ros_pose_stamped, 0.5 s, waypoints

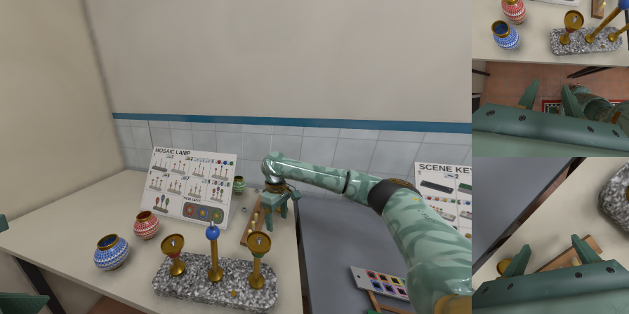R 479 -439 73, -16 -1 -99, -13 99 1, 80. L 483 97 180, 23 -45 -86, -89 -46 0, 45. Base. Head -36 20. Camera 201 -55 481, 76 -55 -34, -59 -81 0
right_pose: {position: {x: 0.4793, y: -0.4388, z: 0.0727}, orientation: {x: 0.068, y: -0.995, z: 0.002, w: 0.079}}
right_gripper: {position: 0.0803}
left_pose: {position: {x: 0.4833, y: 0.0973, z: 0.1802}, orientation: {x: 0.825, y: -0.501, z: 0.223, w: 0.137}}
left_gripper: {position: 0.0450}
base: {forward: 0.0000, left: 0.0000, turn_left: 0.000}
head: {pan: -0.628, tilt: 0.350}

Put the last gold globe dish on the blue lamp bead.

right_pose: {position: {x: 0.5204, y: -0.5123, z: 0.0579}, orientation: {x: 0.473, y: -0.877, z: 0.040, w: 0.069}}
left_pose: {position: {x: 0.4835, y: 0.0974, z: 0.1800}, orientation: {x: 0.825, y: -0.501, z: 0.222, w: 0.137}}
head: {pan: -0.626, tilt: 0.351}
